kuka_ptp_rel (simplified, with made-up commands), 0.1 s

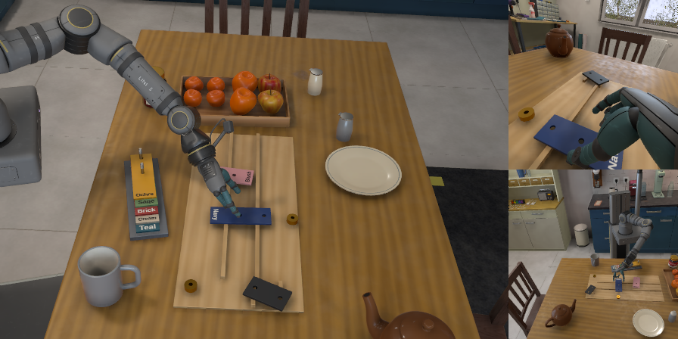R joints -33 84 -62 88 42 18 98, 589 -209 63, 57 -14 -81, -24 -97 0, 43, tips 13 1 105, 13 78 105, 5 36 62. Torso joints 562. Base. Camera 308 -1205 1027, 23 73 -64, 96 -26 5

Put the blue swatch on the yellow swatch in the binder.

PTP_REL {A1 0.25, A2 0.51, A3 0.04, A4 -0.57, A5 0.03, A6 0.07, A7 0.32}
